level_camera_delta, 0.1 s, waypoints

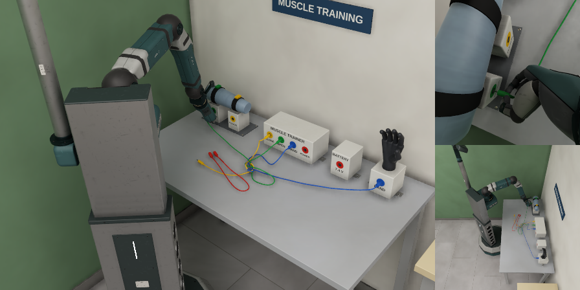R -110 1176 1983, -10 54 84, 44 78 -45, 1, tips 17 35 106, 19 56 108, 6 45 62. Base. Camera 1228, -3 56 83, 100 6 0

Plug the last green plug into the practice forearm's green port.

R502499503500500500499t503515492i503485491m500499501 B500500500
